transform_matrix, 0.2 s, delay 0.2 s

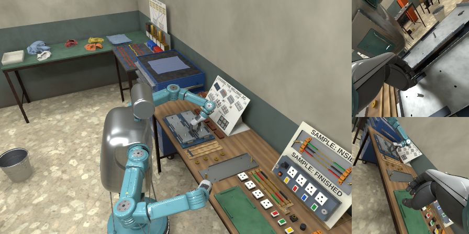R 392 -437 192, 15 21 -97, 55 79 26, 22, tips 15 29 124, 22 65 125, 4 65 125. L 489 229 43, 0 0 -100, 97 25 0, 5, tips 15 -37 123, 21 -57 124, 4 -58 124. Base. Camera 173 -1203 1198, 10 81 -57, 99 -15 -4
right matrix: -0.821 0.551 0.152 0.392 0.571 0.793 0.213 -0.437 -0.003 0.261 -0.965 0.192; gripper: 0.022; thumb: 0.015 0.029 0.124; index: 0.022 0.065 0.125; middle: 0.004 0.065 0.125
left matrix: -0.250 0.968 0.003 0.489 0.968 0.250 -0.002 0.229 -0.003 0.002 -1.000 0.043; gripper: 0.005; thumb: 0.015 -0.037 0.123; index: 0.021 -0.057 0.124; middle: 0.004 -0.058 0.124
base: 0.000 0.000 0.000

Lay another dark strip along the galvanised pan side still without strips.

right matrix: -0.821 0.551 0.152 0.391 0.571 0.793 0.213 -0.437 -0.003 0.261 -0.965 0.192; index: 0.022 0.066 0.125
left matrix: -0.250 0.968 0.001 0.489 0.968 0.250 -0.004 0.229 -0.004 0.000 -1.000 0.057; gripper: 0.001; thumb: 0.016 -0.040 0.122; index: 0.020 -0.055 0.124; middle: 0.004 -0.057 0.124
